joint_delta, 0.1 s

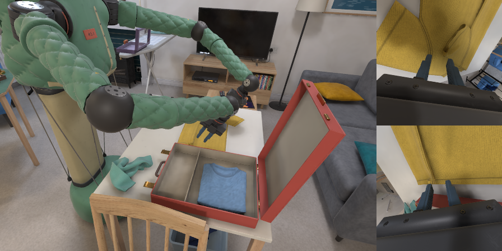R joints 76 35 -99 90 101 -89 -35, 719 -140 62, -46 0 -89, 89 -1 -46, 28. L joints 79 29 -103 73 107 -93 -48, 802 165 57, -53 0 -85, -85 1 53, 34. Torso joints 752. Base. Camera 815 -924 668, -17 81 -57, 97 23 3

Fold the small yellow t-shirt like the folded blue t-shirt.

R509495502491461527497500 L510500504499456542500500 B500500500
